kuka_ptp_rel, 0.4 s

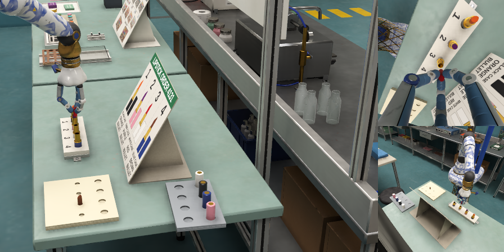R joints -29 34 8 93 -5 53 36, 466 289 130, 0 1 -100, 100 6 0, 8, tips 0 -11 146, 11 6 146, -10 6 146. Torso joints 587. Base. Camera 418 -1474 883, 22 88 -43, 97 -24 0

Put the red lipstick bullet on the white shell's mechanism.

PTP_REL {A1 -0.19, A2 1.68, A3 -0.27, A4 1.28, A5 -0.28, A6 -2.97, A7 0.22}
GRIP(0.0)
